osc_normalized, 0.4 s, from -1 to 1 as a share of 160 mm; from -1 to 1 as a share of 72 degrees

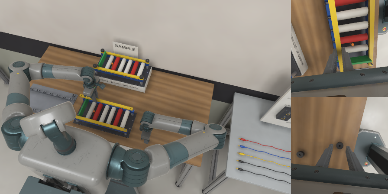R 388 -208 849, 0 0 -100, -100 -1 0, 44. L 517 173 926, 0 0 -100, -100 0 0, 15. Base. Camera -144 -332 2235, 50 13 -86, 28 -96 1

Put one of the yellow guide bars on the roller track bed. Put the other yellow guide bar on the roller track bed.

[-0.001, -0.001, -0.147, 0.000, 0.000, 0.000, 0.31, 0.084, -0.007, -0.072, 0.001, 0.001, 0.007, 1.00, 0.000, 0.000, 0.000]
